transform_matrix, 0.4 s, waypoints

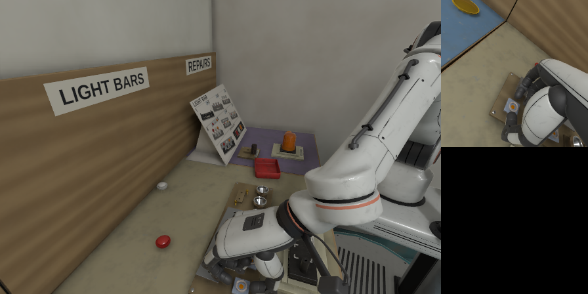R 349 618 21, -1 1 -100, 96 28 -1, 18, tips 24 38 155, 24 95 157, 9 61 105, -14 57 94, -30 56 85. Base. Camera 239 851 471, 50 -74 -45, -83 -56 0
matrix: -0.281 0.960 -0.014 0.349 0.960 0.281 0.009 0.618 0.013 -0.011 -1.000 0.021; gripper: 0.018; thumb: 0.024 0.038 0.155; index: 0.024 0.095 0.157; middle: 0.009 0.061 0.105; ring: -0.014 0.057 0.094; little: -0.030 0.056 0.085
base: 0.000 0.000 0.000

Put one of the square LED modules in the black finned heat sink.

matrix: -0.280 0.960 -0.015 0.349 0.960 0.280 0.015 0.617 0.019 -0.011 -1.000 0.016; thumb: 0.024 0.039 0.154; index: 0.024 0.094 0.156
